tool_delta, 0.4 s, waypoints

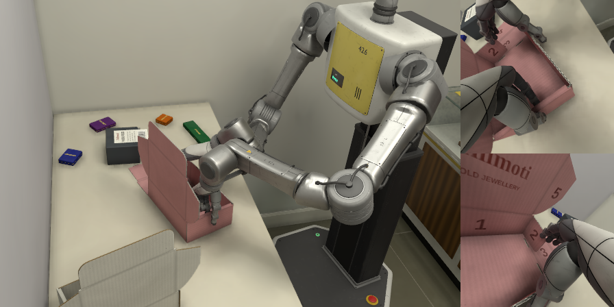R -64 984 1215, -16 99 -6, -97 -14 21, 104, tips 7 -24 126, 25 125 127, 6 126 127, -11 126 123. L 12 988 1045, 18 94 -28, 52 -34 -79, 0, tips 17 -40 132, 19 -59 130, 7 -48 68, -11 -46 60. Base. Camera 1037, 4 58 81, 100 -7 0

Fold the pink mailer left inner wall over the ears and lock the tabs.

R501500502501500500500t500501500i499501499m502496502 L499506507517501498500t502480492i501509498m500500499r500500500 B500500500
